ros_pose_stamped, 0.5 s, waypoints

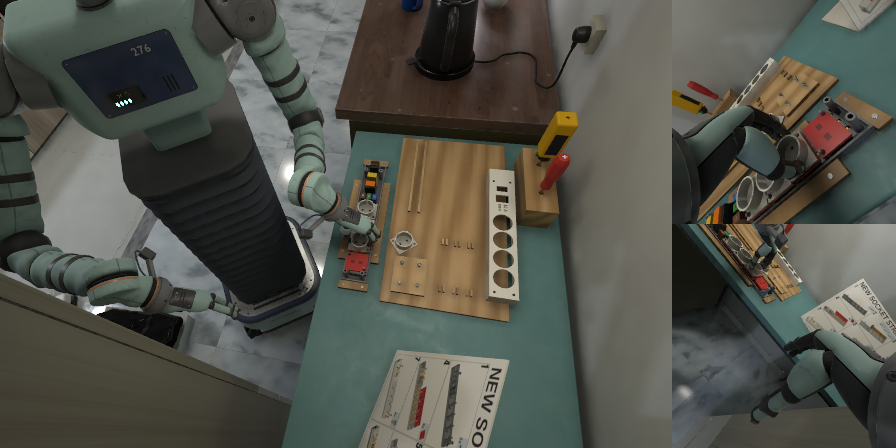R 439 -51 109, 0 0 -100, 47 88 0, 81, tips 13 -10 103, 18 89 104, 3 90 105. L 389 301 47, 0 1 -100, -55 -84 -1, 36, tips 13 -15 104, 18 -62 105, 4 -64 105. Base. Camera 769 163 819, -50 12 -86, 38 92 -9
right_pose: {position: {x: 0.4385, y: -0.0506, z: 0.1088}, orientation: {x: 0.243, y: 0.970, z: 0.001, w: 0.001}}
right_gripper: {position: 0.0806}
right_thumb: {thumb_x: 0.0126, thumb_y: -0.0104, thumb_z: 0.1033}
right_index: {index_x: 0.0178, index_y: 0.0890, index_z: 0.1043}
right_middle: {middle_x: 0.0034, middle_y: 0.0896, middle_z: 0.1053}
left_pose: {position: {x: 0.3893, y: 0.3009, z: 0.0474}, orientation: {x: -0.958, y: 0.287, z: 0.002, w: 0.007}}
left_gripper: {position: 0.0356}
left_thumb: {thumb_x: 0.0130, thumb_y: -0.0148, thumb_z: 0.1045}
left_index: {index_x: 0.0179, index_y: -0.0625, index_z: 0.1052}
left_middle: {middle_x: 0.0038, middle_y: -0.0635, middle_z: 0.1054}
base: {forward: 0.0000, left: 0.0000, turn_left: 0.000}

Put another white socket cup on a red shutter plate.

right_pose: {position: {x: 0.4385, y: -0.0504, z: 0.1088}, orientation: {x: 0.243, y: 0.970, z: 0.001, w: 0.001}}
right_thumb: {thumb_x: 0.0126, thumb_y: -0.0103, thumb_z: 0.1033}
left_pose: {position: {x: 0.3888, y: 0.3007, z: 0.0451}, orientation: {x: -0.958, y: 0.287, z: 0.001, w: 0.007}}
left_gripper: {position: 0.0402}
left_thumb: {thumb_x: 0.0127, thumb_y: -0.0122, thumb_z: 0.1047}
left_index: {index_x: 0.0182, index_y: -0.0652, index_z: 0.1055}
left_middle: {middle_x: 0.0038, middle_y: -0.0661, middle_z: 0.1057}
